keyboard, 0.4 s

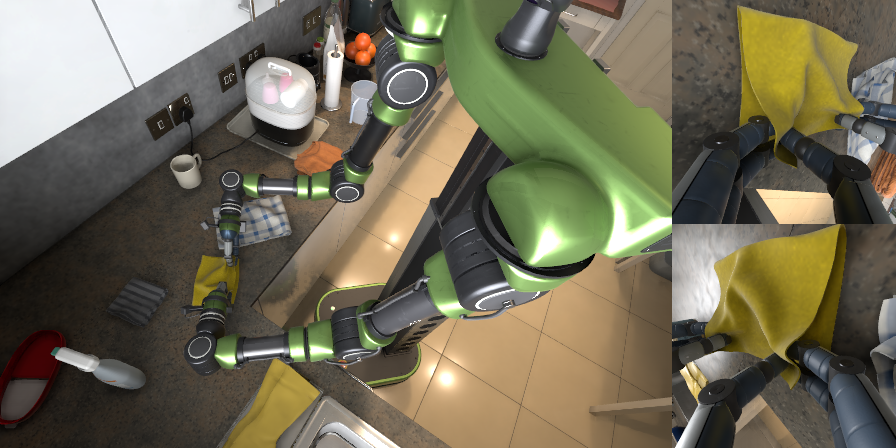R -242 958 458, -3 79 -61, -6 61 79, 0, tips 0 -3 145, 12 3 146, -12 4 147. L -241 957 353, -7 79 61, 1 -61 79, 0, tips 0 4 145, 12 -4 147, -12 -2 147. Base. Camera 1903, 7 84 54, 100 -9 0

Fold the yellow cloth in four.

R> f2 L> d1 f2 i1
